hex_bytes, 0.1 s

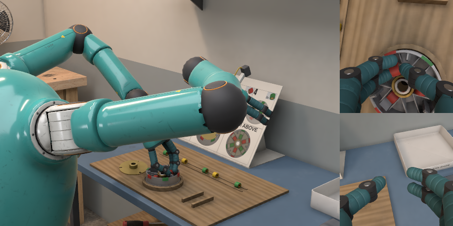R 237 388 1265, 73 57 37, 46 -1 -89, 27, tips 0 -23 146, 12 21 146, -12 22 146. L 3 614 1430, 41 91 -7, -65 25 -72, 5, tips 0 12 145, 12 -7 146, -12 -13 148. Base. Camera 674, 0 29 96, 100 0 0

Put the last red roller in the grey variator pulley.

800800800800800800C87800800800800800800800800800800800800800800800F3980080E8018007F48008007E6806800800800
